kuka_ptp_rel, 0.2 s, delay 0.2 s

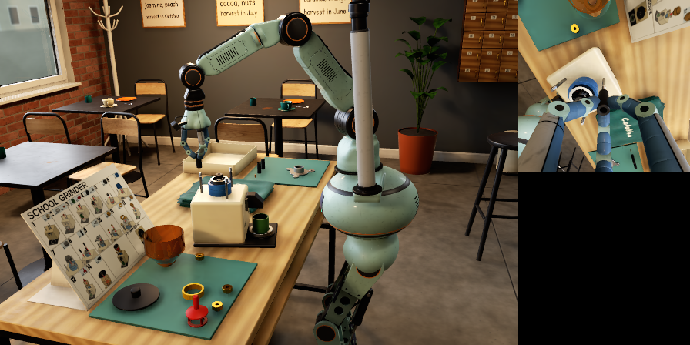R joints -31 25 87 -3 64 79, 459 267 294, -1 0 -100, 68 -74 0, 11, tips 0 -15 146, 12 7 146, -11 6 146. Torso joints 313. Base. Camera -187 1616 738, 29 -90 -33, -95 -30 -3

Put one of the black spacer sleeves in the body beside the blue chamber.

PTP_REL {A1 0.39, A2 0.00, A3 1.41, A4 0.64, A5 -1.86, A6 -1.14}
GRIP(0.0)
